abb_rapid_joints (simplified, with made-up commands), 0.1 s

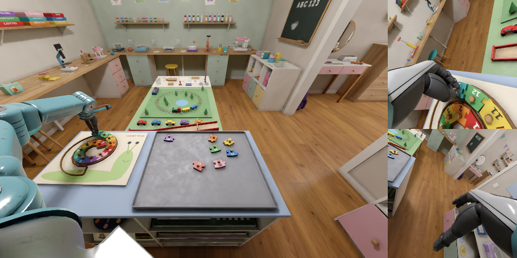R joints 88 122 -43 121 111 -78 8, 311 -481 352, 0 0 -100, 100 0 0, 96, tips 15 -12 123, 21 106 124, 4 106 125. L joints 81 84 -90 59 65 -61 68, 374 774 57, -12 -6 -99, -12 -99 8, 4, tips 14 -36 125, 23 -52 125, 6 -57 125. Torso joints 226. Base. Head 29 41. Camera 176 42 528, 66 37 -65, 49 -87 0
T_ROB_R: MoveAbsJ [87.5,121.9,-42.9,121.3,111.4,-78.2,7.8], v10, fine, tool0;
T_ROB_R: g_MoveTo 96.0;
T_ROB_R: Set_thumb [15.0,-12.0,123.1];
T_ROB_R: Set_index [21.2,105.6,124.2];
T_ROB_R: Set_middle [4.0,106.3,125.3];
T_ROB_L: MoveAbsJ [81.5,84.2,-90.4,58.6,64.6,-61.3,67.7], v10, fine, tool0;
T_ROB_L: g_MoveTo 3.5;
T_ROB_L: Set_thumb [14.2,-36.3,124.7];
T_ROB_L: Set_index [23.4,-52.5,124.8];
T_ROB_L: Set_middle [6.2,-57.1,124.6];
Set_torso [225.6];
Set_base [0.0,0.0,0.0];
Set_head [29.5,40.7];

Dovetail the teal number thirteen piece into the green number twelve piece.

T_ROB_R: MoveAbsJ [87.5,121.8,-43.6,121.6,111.1,-77.7,7.9], v30, fine, tool0;
T_ROB_L: MoveAbsJ [88.0,79.1,-98.4,48.9,70.5,-63.4,62.7], v400, fine, tool0;
T_ROB_L: g_MoveTo 0.0;
T_ROB_L: Set_thumb [15.5,-42.5,123.1];
T_ROB_L: Set_index [23.1,-51.3,124.4];
T_ROB_L: Set_middle [6.6,-53.5,123.0];
Set_torso [228.3];
Set_base [0.0,0.2,0.0];
